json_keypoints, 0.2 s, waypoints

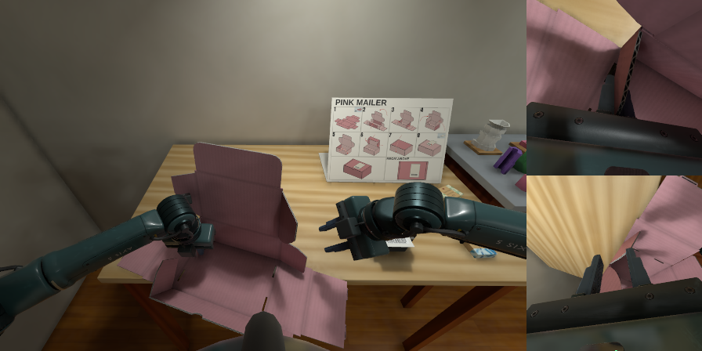R 414 -145 137, 32 42 -85, -89 -17 -43, 35. L 460 176 17, 22 1 -98, -3 -100 -2, 3. Base. Head 0 40. Camera 112 0 574, 77 0 -64, 0 -100 0
{"right": {"points": [375.6, -195.8, 238.9, 438.8, -140.1, 149.1, 389.9, -149.7, 125.6]}, "left": {"points": [433.7, 174.6, 134.1, 460.0, 164.6, 16.9, 460.6, 187.1, 17.3]}, "base": [0.0, 0.0, 0.000], "head": [0.001, 0.701]}

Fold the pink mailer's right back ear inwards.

{"right": {"points": [347.2, -173.0, 293.6, 415.8, -146.9, 194.6, 366.2, -124.0, 182.2]}, "left": {"points": [433.8, 172.8, 123.5, 456.8, 161.0, 5.9, 457.6, 181.0, 5.8]}, "base": [-0.1, 0.1, 0.000], "head": [0.015, 0.700]}
